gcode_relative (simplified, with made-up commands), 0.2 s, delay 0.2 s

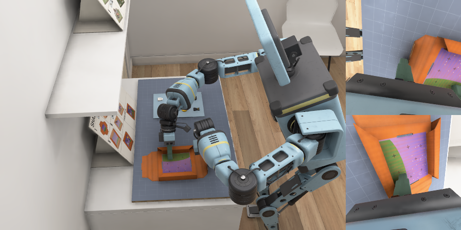R 588 107 27, -1 48 -88, -3 88 48, 0. L 417 143 37, -13 0 -99, 99 4 -13, 0. Base. Camera 571 1130 1279, 0 -72 -70, -100 3 -2

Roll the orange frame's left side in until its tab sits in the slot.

T2 G91 G1 X11.2 Y0.4 Z10.5 A0.1 B-3.0 C0.0 S0.0
